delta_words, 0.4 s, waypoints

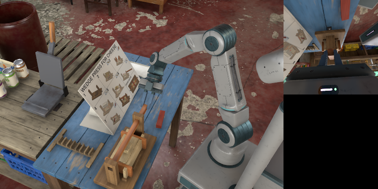R 17 933 851, -28 71 -65, 92 0 -40, 19. Base. Camera 1888, 0 71 70, 100 0 0

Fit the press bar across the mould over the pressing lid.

R left 7 near 14 tipaway 0 close 19 B500500500
